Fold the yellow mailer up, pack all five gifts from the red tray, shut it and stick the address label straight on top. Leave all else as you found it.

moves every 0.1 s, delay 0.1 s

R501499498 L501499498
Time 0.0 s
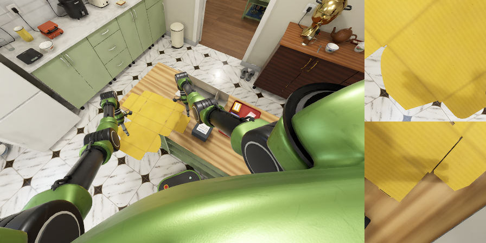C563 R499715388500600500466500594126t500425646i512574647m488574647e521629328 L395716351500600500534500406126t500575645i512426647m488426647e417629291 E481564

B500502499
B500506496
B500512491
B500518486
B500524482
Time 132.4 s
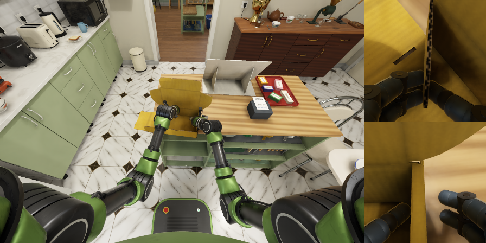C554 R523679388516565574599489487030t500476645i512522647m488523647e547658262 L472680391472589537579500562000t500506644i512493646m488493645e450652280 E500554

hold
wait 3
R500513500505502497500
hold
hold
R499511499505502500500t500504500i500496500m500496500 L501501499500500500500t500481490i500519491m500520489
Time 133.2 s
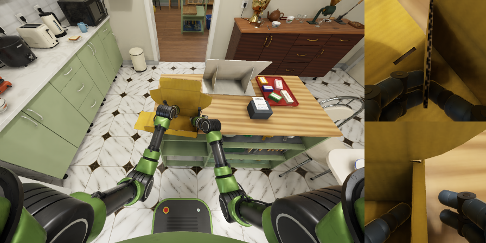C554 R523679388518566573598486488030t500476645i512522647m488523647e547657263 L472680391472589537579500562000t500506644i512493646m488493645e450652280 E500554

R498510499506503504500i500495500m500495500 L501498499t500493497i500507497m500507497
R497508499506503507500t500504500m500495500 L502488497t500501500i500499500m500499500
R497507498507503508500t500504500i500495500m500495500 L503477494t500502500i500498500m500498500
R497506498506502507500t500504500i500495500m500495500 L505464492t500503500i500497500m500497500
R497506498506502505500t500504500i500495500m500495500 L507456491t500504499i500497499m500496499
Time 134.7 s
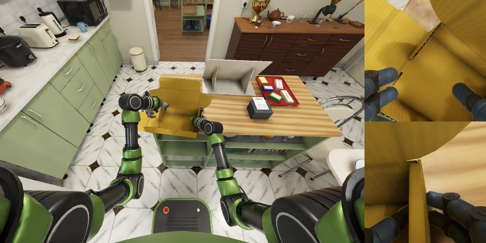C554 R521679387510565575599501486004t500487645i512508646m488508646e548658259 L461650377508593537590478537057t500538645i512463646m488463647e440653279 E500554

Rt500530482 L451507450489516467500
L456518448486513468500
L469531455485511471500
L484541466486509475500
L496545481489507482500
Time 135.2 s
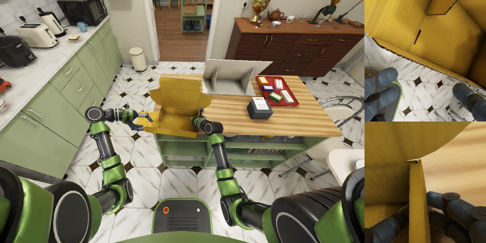C554 R522679388510565575599501486003t500488644i512508646m488508646e548658259 L443655356557581515577441523058t500538645i512463646m488463647e429655272 E500554

L503542496493504489500
L504530514496502495500
L505518528
L504507537499501500500
L505501540500502500500
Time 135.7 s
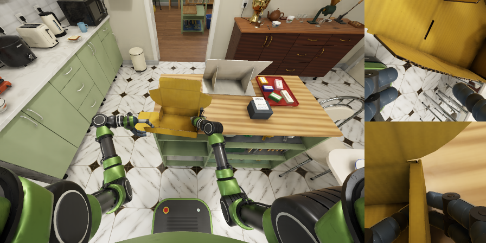C554 R522679388510565575599501486003t500488644i512508646m488508646e548658259 L444669358568573506570433524058t500538645i512463646m488463647e428654272 E500554

L509498538500504500500
L514498535500506500500
L521499532500509501500
L526500529501512501500
L532502523501514502500
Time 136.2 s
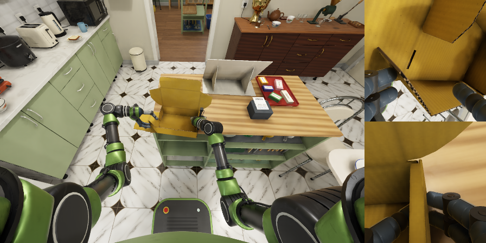C554 R522679387511565575599500486003t500488644i512508646m488508646e548658259 L449668373568573499572433519058t500538645i512462646m488463647e426648287 E500554

L536504515500515503500
L539507507500514505500
L539509500500513506500i500501500
L538510493500509505500
L536511487500506503500
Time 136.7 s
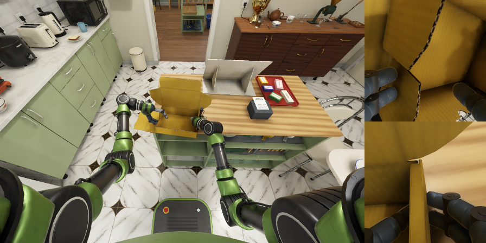C554 R522679387511565575599500486003t500488644i512508646m488508646e548658259 L463671377563577486578437504058t500538645i512462646m488462647e429642299 E500554

L532510479
L527508475
L518505480
L510502488
hold
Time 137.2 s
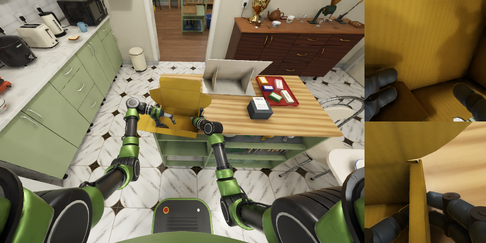C554 R522679387511565575599500486003t500488644i512508646m488508646e548658259 L474674370560578484579439501058t500538645i512463646m488462647e435646293 E500554

Lm500501500
hold
Lm500502500
Rt500529483i500476487m500475486
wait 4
L500501500
Lm500501499
hold
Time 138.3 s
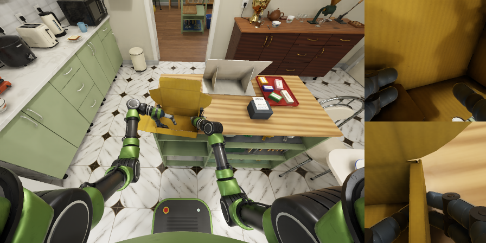C554 R522679387510565575599500486003t500488644i512508646m488508646e548658259 L475675369561578484579439501058t500538645i512463646m488463647e435647292 E500554

hold
L496483500500499500500
L492466500m500499500
L488452499501497499500
L485448496503494498500m500499501
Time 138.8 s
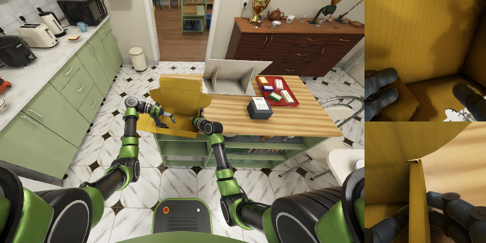C554 R521679387510565575599500486003t500488644i512508646m488508646e548658259 L474671370561578485579439502058t500538645i512463646m488464646e435647292 E500554

L480454492505490497500
L473465487506486495500
L460479481506483491500
L446491475507480488500
L432499469507478485500
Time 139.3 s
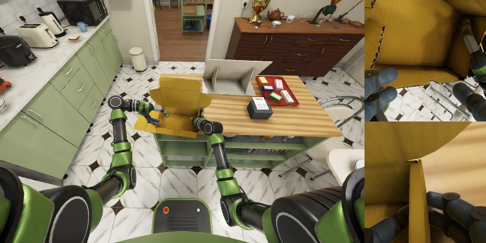C554 R521679387510565575599500486003t500488644i512508646m488508646e548658259 L463654366567574501574433510058t500538645i512463646m488463647e431650285 E500554

L424502467507477483500
L424504469507479484500
L427508474507482485500
L430522481507485486500
L433538487507488487500
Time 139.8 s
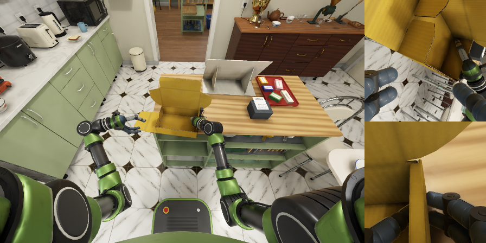C554 R522679388510565575599500486003t500488644i512508646m488508646e548658260 L437654356576559527555419521058t500538645i512463646m488463647e428656266 E500554

L443552492506491489500
L456560496506493490500
L475561501505495492500
L491556506504496494500
L506540515503494496500
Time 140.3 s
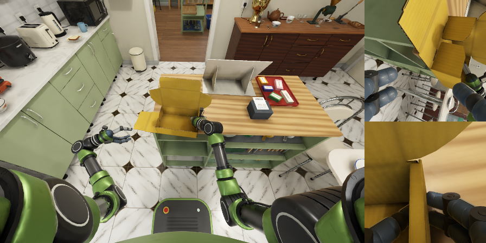C554 R522679388510565575599500486003t500488644i512508646m488508646e548658260 L415675353581541543536409519058t500538645i512463646m488463647e423655264 E500554

L515522525502492497500
L521508533502490497500
Rt500528484i500476486m500475485 L523501538502490498500
L523499539501491498500
L522496538501492498500
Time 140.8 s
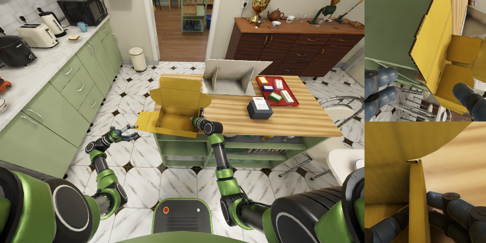C554 R522679388510565575599500486003t500488644i512508646m488508646e548658259 L421683365577536552530407520058t500538645i512463646m488463647e423655267 E500554

L517493529
L511491519
L506492510
hold
hold
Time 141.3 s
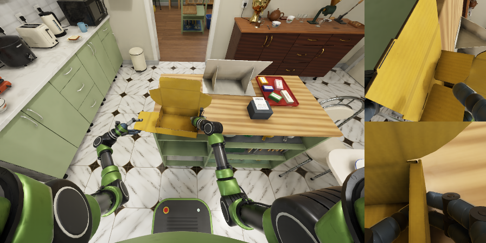C554 R522679387511565575599500486003t500488644i512507646m488508646e548658259 L426680375575534557527406521058t500538645i512463646m488463647e425655270 E500554

hold
hold
L500490500500501500500
L501481501500503500500
L502476509500507501500
L504476518499512502500
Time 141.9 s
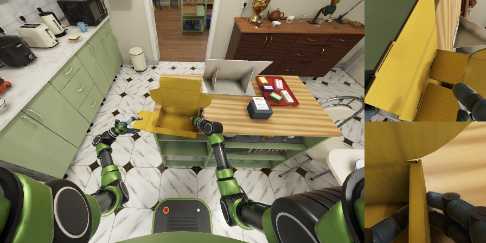C554 R522679388511565575599500486003t500488644i512507646m488508646e548658259 L427677375576534556528406520058t500538645i512463646m488462647e425655270 E500554

L501474525498518504500
L498470526497522506500
L499463522497523507500m500503499
L504458517497521508500
L513456512497517507500m500504499
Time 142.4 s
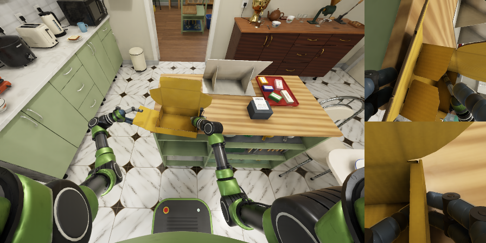C554 R522679387511565575599500486003t500488644i512508646m488507646e548658259 L427667383584540536537408515059t500538645i512463646m488460647e416646286 E500554

L522459509498512507500
L532464505498508506500m500504500
L538470501499506505500
L542476498499504504500m500504500
L543483496499504503500
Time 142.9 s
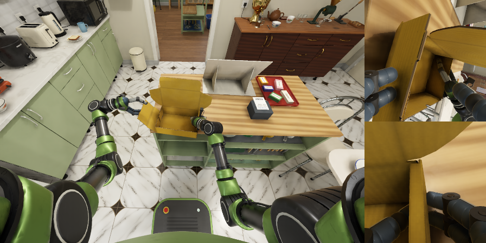C554 R522679387511565575599500486003t500488644i512508646m488508646e548658259 L437651386585549519548413511058t500538645i512463646m488463646e417642295 E500554

L542488495499504503500m500503500
L539491495500504504500
L538494494500504504500m500501500
L537496494499504505500
L536497494499504505500
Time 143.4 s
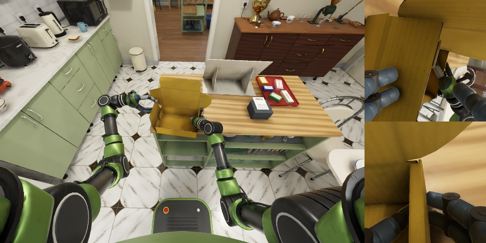C554 R522679387511565575599500486003t500488644i512507646m488508646e548658259 L453647384583554514554416509057t500538645i512463646m488465646e424644294 E500554

L536499494499504505500m500499500
L536503494499504506500
L536508494499504506500
L534513495499504506500
L532518495500504506500
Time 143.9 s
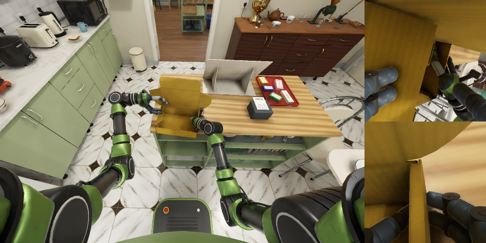C554 R522679387511565575599500486003t500488644i512507646m488508646e548658259 L467648382579561509561421507058t500538645i512463646m488462646e429645294 E500554

L526524496500503506500m500502501
L520527497500503505500
L512522498m500499501
hold
L503505499500500501500
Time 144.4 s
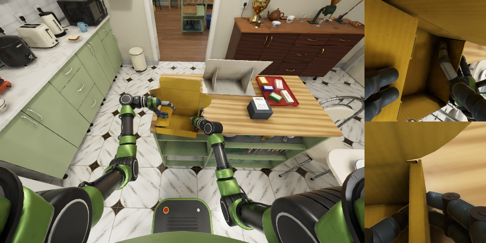C554 R521679387511565575599500486003t500487644i512507646m488507646e548658259 L476657381574567505566425504057t500538645i512464646m488464647e433646293 E500554

Lm500498500
Li500498501
hold
Rt500528485m500474484 L499499499500500499500m500498500
L492491501504498496500i500498500m500499500
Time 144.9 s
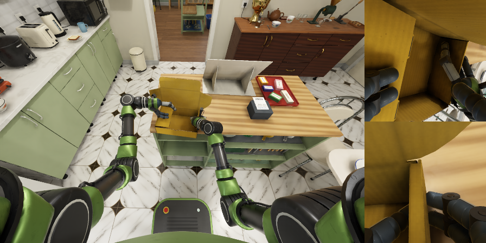C554 R521679387511565575599500486003t500487644i512507646m488507646e548658259 L476657381574567505567426504057t500538645i512464647m488463647e434646293 E500554

L483483502507496493500
L476481503509494489500
L471484504509494487500
L468491505508493484500i500501500m500498500
L465496506507493482500i500501500
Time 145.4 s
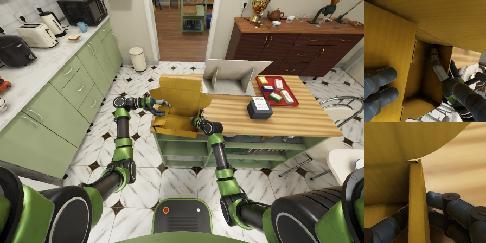C554 R521679387511565575599500486003t500487645i512507646m488507646e548658259 L469651382581557516558418501058t500538645i512462647m488464647e431647290 E500554

L464500506506492482500m500497500
L465504505506492483500
L470512505505492485500
L475521504505492488500m500497500
L485528504505492493500
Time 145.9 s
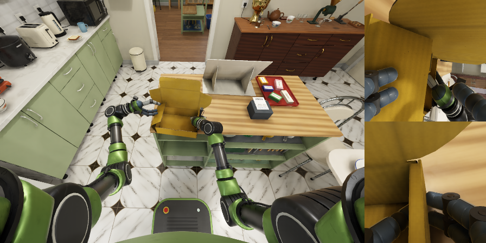C554 R522679387511565575599500486003t500487645i512507646m488507646e548658259 L455652385589535529537407498057t500538645i512462647m488464646e427648288 E500554

L495531505505492498500m500496500
L504526506506493506500m500494501
L510519506507494514500m500492501
L514509505507496524500m500495501
L516504504507498530500m500498501
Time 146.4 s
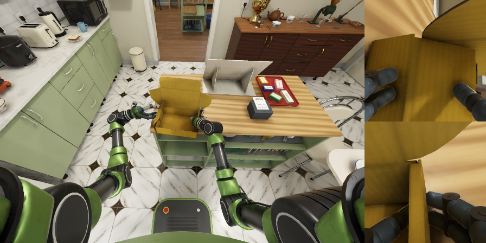C554 R522679387511566575599500486003t500487645i512507646m488507646e548658259 L454662388586534539539408495059t500538645i512462647m488461646e427649285 E500554

L512501503505499525500m500500501
L506500502503499515500t500499500i500501500
L502500500t500494499i500505499m500505499
Lt500488498i500509498m500509498
Lt500501500i500499500m500503499
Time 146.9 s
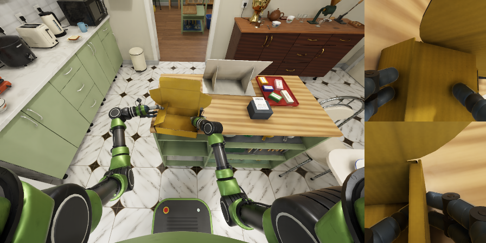C554 R522679387511565575599500486003t500487645i512507646m488507646e548658259 L457663389572554544563423491056t500536645i512465646m488461647e429651283 E500554

Lt500505501
Lt500509502
Lt500506501
L502500499
hold
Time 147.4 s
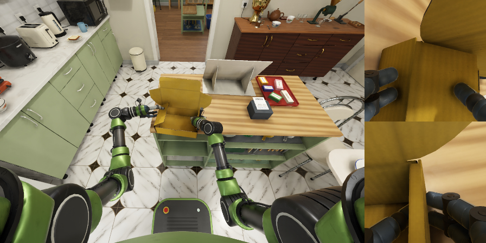C554 R522679387511565575599500486003t500487645i512507646m488507646e548658259 L457664389572554544563423491059t500540646i512463647m488463646e429651283 E500554

hold
hold
L506501501503498510500t500499500
L511503503506497519500
L514505504509495526500t500498500
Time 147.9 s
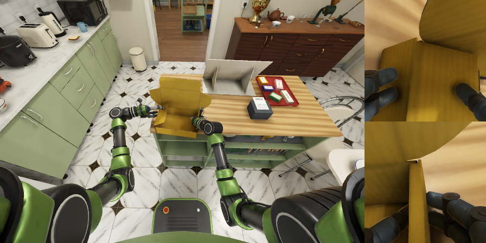C554 R522679387511565575599500486003t500487645i512507646m488507646e548658259 L458664389569557545567427490061t500541646i512463647m488463646e430651283 E500554

L514508505511495529500
L512510506512495530500t500498500
L511512507513496530500
L511515507514496529500t500498499
L510517506514497528500
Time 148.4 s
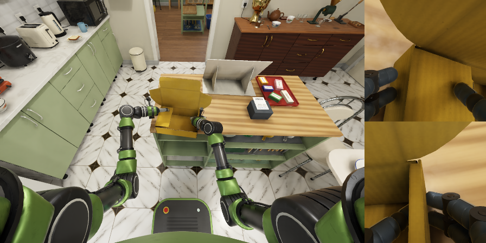C554 R522679387511566575599500486003t500487645i512507646m488507646e548658259 L462668391543570557589457487059t500540646i512463647m488463646e435653278 E500554

L507513504510498520500
L504507502506499512500t500499500
hold
hold
Lt500500501
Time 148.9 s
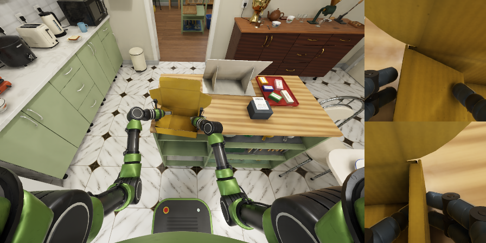C554 R521679387511566575599500486003t500487645i512507646m488507646e548658260 L464672393523571567597483486058t500538645i512463647m488462646e438654274 E500554

L500501500
L500502500i500504500m500504501
L500506502501499503500i500505500m500505500
L499511504503499507500m500500501
L499512504504499509500i500505500m500499500
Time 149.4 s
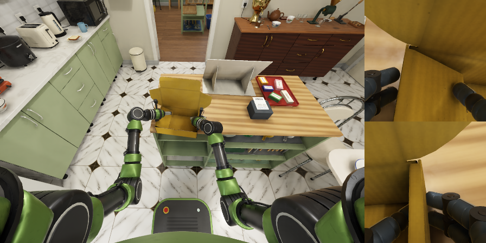C554 R522679387511566574599500485003t500487645i512507646m488507646e548658260 L464673394521570568598485486056t500538646i512466647m488464647e439654274 E500554

L498510503504500509500i500505500
L496507501504500508500i500505500
L496506500504500507500t500494499i500504499m500505499
L495506500504500506500
L495505500504500504500t500493499i500502499m500506499
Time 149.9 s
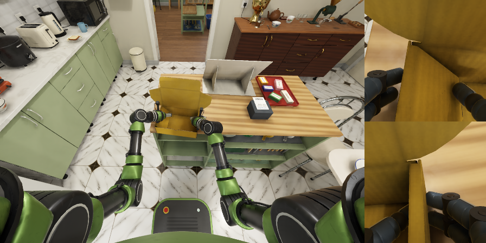C554 R521679387511566574599500485003t500487645i512507646m488507646e548658260 L463676395513568572599497486051t500537645i512472646m488465647e439655273 E500554

L495505500t500494500i500503500m500504500
L494504500503499501500t500494500m500504500
L494504500503499501500t500494499i500503500
Lt500494499i500503500m500503500
L497502500502500500500t500493499i500504500m500504500
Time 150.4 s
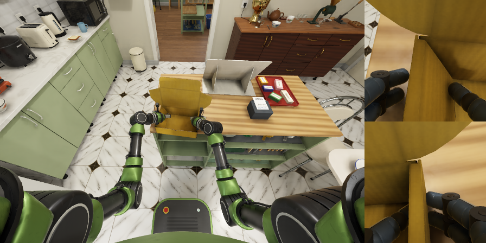C554 R521679387511566575599500486003t500487645i512507646m488507646e548658259 L461678395510565575599500486042t500533645i512475646m488471646e439655271 E500554

Lt500493499
L499500500t500492498i500504499m500505499
Lt500491498i500505499m500505499
R500500500500500500500 Lt500490498i500506499m500505499
Lt500491498i500505499m500505499
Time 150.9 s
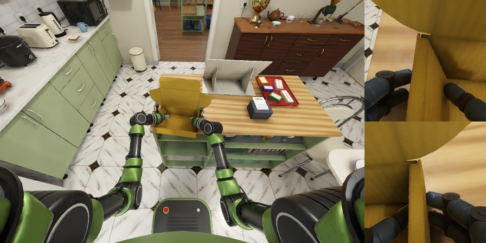C554 R521679387511565575599500486003t500487645i512507646m488507646e548658259 L461679395511565576599500486032t500528644i512480645m488476645e439656270 E500554

Lt500491498i500506499m500505499
R500499499 L500499499t500491498i500508498m500506499
Lt500491498i500509498m500505499
Lt500491498i500511497m500506499
R501503498503501499500 Lt500490497i500512496m500507498
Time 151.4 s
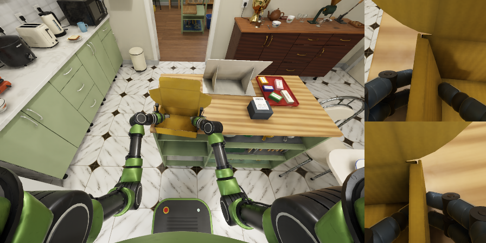C554 R521679387510566574599500486003t500487645i512507646m488507646e548658259 L461678395510565576599500486022t500521643i512482646m488481645e439656270 E500554

R502506498505501499500 Lt500489497i500513496m500508498
R502507498506501498500 Lt500488497i500514496m500509498
Lt500487496i500514495
Lt500486495i500515495m500510497
Lt500484494i500516494m500511496
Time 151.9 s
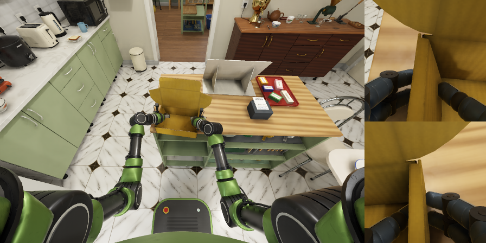C554 R522679387511564576599500485003t500487645i512507646m488507646e548658259 L461678395511564576599500486020t500520644i512483646m488482645e439656270 E500554

hold
Rt500531481i500478487m500477487 Lt500483494i500518494m500512496
hold
L501501499t500483493i500519492m500513495
L500502499
L499503499t500481492i500520491m500514494
L497504499501500500500
L496504500502500500500t500479491i500521491m500515494
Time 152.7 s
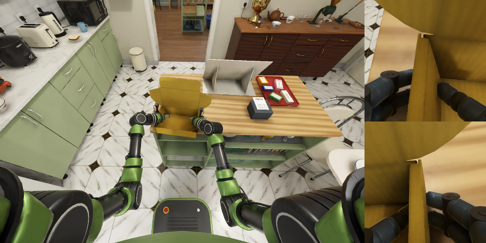C554 R522679387511565575599500485003t500487645i512507646m488507646e548658259 L461678395511564576599500486018t500519644i512484646m488483645e439656270 E500554

L495505500
L495506500t500478490i500522491m500516494
L495506500
R502507498 L495506500t500475489i500522490
L495506500
Lt500473487m500517493
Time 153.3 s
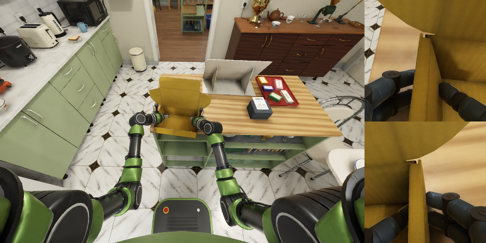C554 R521679388511565575599501485003t500487645i512507646m488507646e548658260 L460679396510564576599500486018t500521644i512485646m488485645e439656270 E500554

hold
Lt500472486i500522490m500518492
hold
Lt500470485i500523489m500519491
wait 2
L496503500498501497500
L497501500495501495500
L497500500493501492500
L497500500491501490500
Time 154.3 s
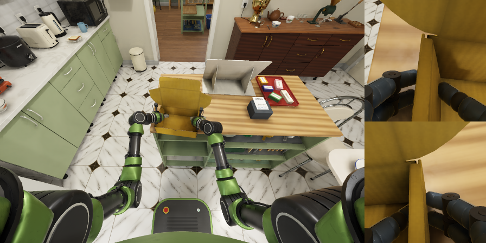C554 R521679387511566575599500485003t500487645i512507646m488507646e548658260 L460679396512567573599497486016t500519643i512486645m488486644e439655272 E500554

L498500499492501489500
L500499499493501488500t500480490i500520491m500519492
L500499499495501489500
L500499499497501489500
L500500499498501491500
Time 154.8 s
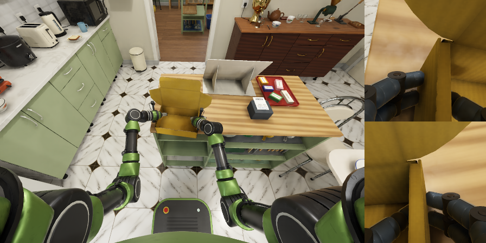C554 R522679387511565575599500486003t500487645i512507646m488507646e548658259 L459679396522571567598483487003t500511641i512492643m488489644e437654275 E500554

L501500499t500479489i500517493m500520491
L502500499499500496500
hold
hold
hold
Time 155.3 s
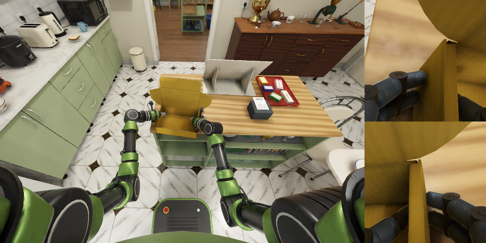C554 R522679387511565575599500485003t500487645i512507646m488507646e548658259 L459679396528570566596475486004t500512642i512493644m488489644e437654276 E500554

L503501499502500505500
L503501499505500510500
L504502498508499515500
L504503498510499516500
L503504498510499516500
L503505498509500515500
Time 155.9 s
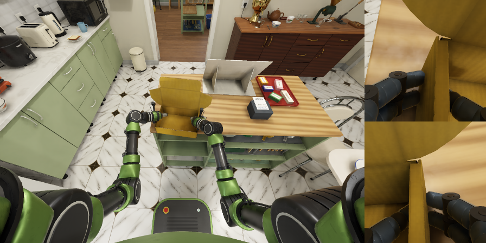C554 R522679387511565575599500485003t500487645i512507646m488507646e548658259 L459679396518568572598489486003t500511642i512492644m488490644e438655273 E500554

L503507498507500514500i500518490
L503509498505500513500
L503510499505499512500t500477487i500519490m500515493
L502511499505498510500
hold
